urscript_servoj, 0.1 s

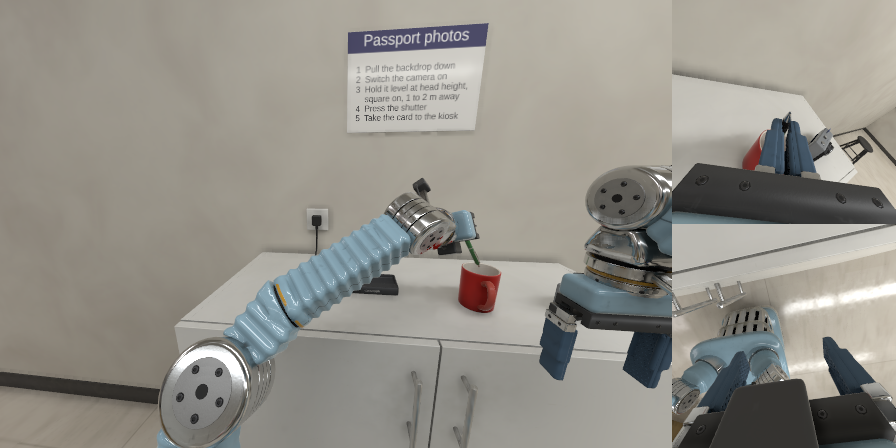R joints -29 -5 -13 73 -23 115 7, 344 -305 948, 0 0 -100, 0 -100 0, 94. L joints -25 41 57 54 -75 48 -127, 564 -213 1067, 73 -63 -26, -53 -76 37, 8. Torso joints 244. Camera 65 9 1200, 97 10 -23, 11 -99 0
servoj([-0.5148, -0.0803, -0.2321, 1.2773, -0.3944, 2.0124, 0.1260]) # right
rq_move(0) # right
servoj([-0.4386, 0.7195, 0.9863, 0.9424, -1.3049, 0.8417, -2.2237]) # left
rq_move(233) # left
set_torso([0.244])

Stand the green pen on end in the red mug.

servoj([-0.5036, 0.7766, 0.9588, 0.8706, -1.2935, 0.9440, -2.3197]) # left
rq_move(254) # left
